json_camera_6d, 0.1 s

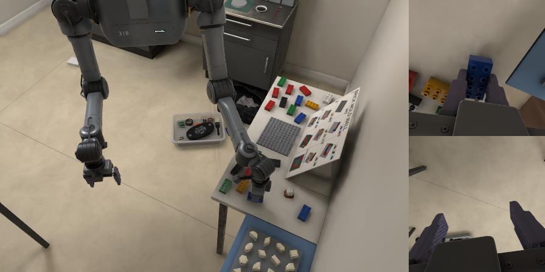R -393 183 1228, 1 62 79, -100 8 -5, 94. L 209 245 1262, 1 62 79, -22 77 -60, 30. Base. Camera 1193, -1 -62 -79
{"right": {"position": [-0.393, 0.183, 1.228], "rotation": [0.088, 0.783, -0.616, -0.996, 0.076, -0.046], "gripper": 0.094}, "left": {"position": [0.209, 0.245, 1.262], "rotation": [0.976, 0.163, -0.142, -0.216, 0.769, -0.602], "gripper": 0.030}, "base": [0.000, 0.000, 0.000]}

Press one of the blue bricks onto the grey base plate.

{"right": {"position": [-0.392, 0.183, 1.228], "rotation": [0.088, 0.783, -0.616, -0.996, 0.076, -0.046], "gripper": 0.094}, "left": {"position": [0.222, 0.220, 1.269], "rotation": [0.970, 0.183, -0.158, -0.241, 0.764, -0.598], "gripper": 0.000}, "base": [0.000, 0.000, 0.000]}
